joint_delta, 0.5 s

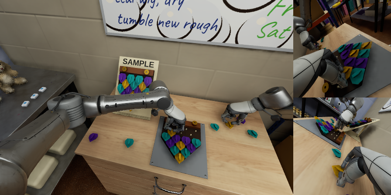R joints 69 65 -114 65 -9 50 68, 625 -380 19, -4 6 -100, 22 97 5, 5, tips 17 36 122, 18 66 123, 7 47 80, -11 43 71. L joints 60 24 -68 95 79 -64 -21, 543 -81 31, -6 12 -99, 13 99 11, 0, tips 18 -39 122, 20 -58 122, 7 -48 68, -11 -47 60. Torso joints 734. Base. Camera 135 6 637, 72 7 -69, 9 -100 0

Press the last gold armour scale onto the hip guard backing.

R499496500493502504499501t499500500i500499500m500500499r500500499 L498496497489500501493501t503475488i504520487m500500500r500501500 B500500500
